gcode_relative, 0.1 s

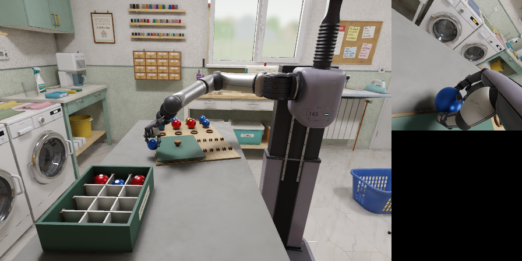R 158 -654 948, 3 1 -100, -34 -94 -2, 28, tips 12 11 105, 13 66 105, 5 37 58, -8 34 52. Base. Camera 973 -347 1315, -93 -14 -34, -15 99 2

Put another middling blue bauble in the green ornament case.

G91 G1 X17.6 Y2.8 Z0.0 A0.0 B-0.1 C3.6 S12.7
